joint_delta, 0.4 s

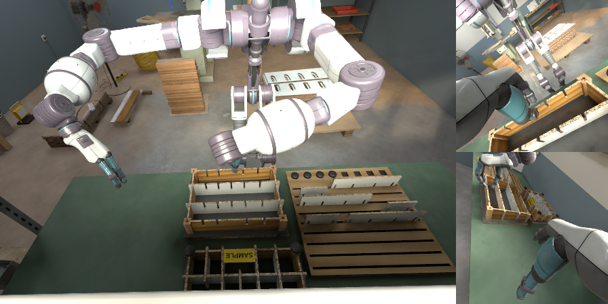R joints 98 86 -82 92 117 -60 -51, 624 -576 186, 0 0 -100, 66 75 0, 119, tips 21 -14 152, 30 130 154, 6 130 155. L joints 107 9 -100 82 125 -92 -111, 562 -130 115, -4 -1 -100, 100 -2 -4, 14, tips 21 -40 153, 30 -75 155, 6 -75 155. Torso joints 497. Base. Camera 1138 -123 772, -70 -4 -71, 1 100 -6

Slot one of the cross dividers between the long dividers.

R500500500500500500499500t500500500i500500500m500500500 L518616514554534575623499t500499500i500499501m500500500 B500500500
